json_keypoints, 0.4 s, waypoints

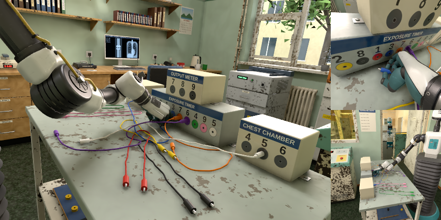R 428 -574 803, 44 -3 -90, -5 -100 0, 1, tips 18 34 106, 18 57 107, 6 44 65, -10 41 58, -21 40 53. Base. Camera -441 -633 1109, 96 5 -27, 7 -99 8
{"arm": {"points": [375.6, -570.9, 910.9, 428.5, -563.3, 803.0, 427.4, -584.6, 803.0], "thumb": [17.9, 34.3, 106.2], "index": [18.4, 57.3, 107.1], "middle": [6.4, 43.7, 64.6], "ring": [-9.8, 40.5, 58.0], "little": [-21.5, 40.5, 52.7]}, "base": [0.0, 0.0, 0.000]}

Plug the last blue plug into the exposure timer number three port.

{"arm": {"points": [363.0, -539.9, 966.2, 410.0, -558.1, 856.9, 402.9, -576.7, 858.7], "thumb": [18.9, 47.2, 99.2], "index": [20.4, 45.2, 100.3], "middle": [6.4, 44.7, 62.6], "ring": [-9.8, 41.5, 56.0], "little": [-21.5, 41.5, 50.7]}, "base": [0.3, 0.2, 0.000]}
